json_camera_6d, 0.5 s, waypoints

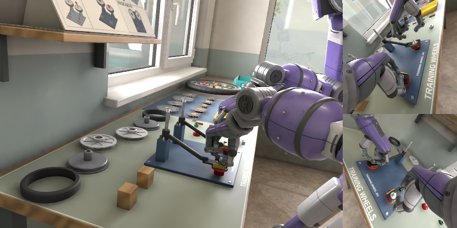R 182 62 861, -10 96 26, -98 -5 -21, 19, tips 17 23 107, 17 70 108, 6 44 73, -10 40 65. L 126 130 728, -12 95 29, 43 31 -85, 7, tips 18 -31 107, 19 -61 108, 6 -44 65, -10 -42 58. Base. Camera 349, 10 -96 -27
{"right": {"position": [0.182, 0.062, 0.861], "rotation": [0.188, 0.273, -0.944, -0.977, -0.048, -0.208], "gripper": 0.019, "thumb": [0.017, 0.023, 0.107], "index": [0.017, 0.070, 0.108], "middle": [0.006, 0.044, 0.073], "ring": [-0.010, 0.040, 0.065]}, "left": {"position": [0.126, 0.130, 0.728], "rotation": [0.895, -0.021, 0.446, 0.430, 0.310, -0.848], "gripper": 0.007, "thumb": [0.018, -0.031, 0.107], "index": [0.019, -0.061, 0.108], "middle": [0.006, -0.044, 0.065], "ring": [-0.010, -0.042, 0.058]}, "base": [0.000, 0.000, 0.000]}

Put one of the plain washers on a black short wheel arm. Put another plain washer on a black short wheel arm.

{"right": {"position": [0.182, 0.055, 0.859], "rotation": [0.189, 0.272, -0.944, -0.977, -0.046, -0.209], "gripper": 0.031, "thumb": [0.019, 0.012, 0.118], "index": [0.015, 0.085, 0.121], "middle": [0.006, 0.044, 0.074], "ring": [-0.010, 0.041, 0.066]}, "left": {"position": [0.126, 0.130, 0.728], "rotation": [0.895, -0.021, 0.446, 0.430, 0.310, -0.848], "gripper": 0.000, "thumb": [0.018, -0.034, 0.105], "index": [0.019, -0.056, 0.106], "middle": [0.006, -0.044, 0.065], "ring": [-0.010, -0.042, 0.057]}, "base": [0.000, 0.000, 0.000]}
